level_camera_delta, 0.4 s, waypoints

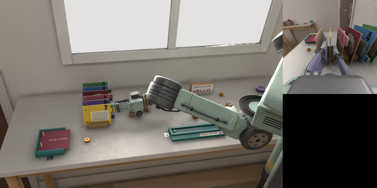R -125 739 927, -97 13 -18, -17 8 98, 14. Base. Camera 815, 1 58 81, 100 -2 0

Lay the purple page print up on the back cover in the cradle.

R500499500500501499486 B500500500
